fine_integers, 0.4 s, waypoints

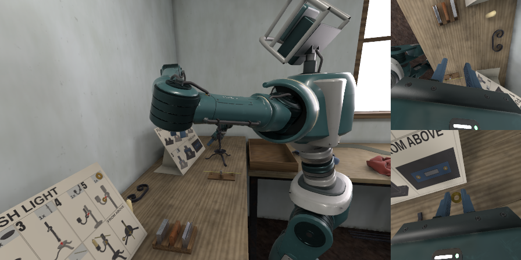R 672 -233 63, 63 20 -75, 31 -95 0, 25. L 363 327 322, -1 0 -100, 100 0 -1, 40. Base. Camera -128 755 498, 66 -70 -25, -74 -67 -7
67223,-23278,6332,-28026,-4447,-10699,2468,36348,32695,32190,-22142,-22199,140,4044,0,0,0

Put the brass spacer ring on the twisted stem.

64248,-22771,20921,-26963,926,-9655,35,36334,32699,32198,-22143,-22201,136,4044,-19,-19,-3
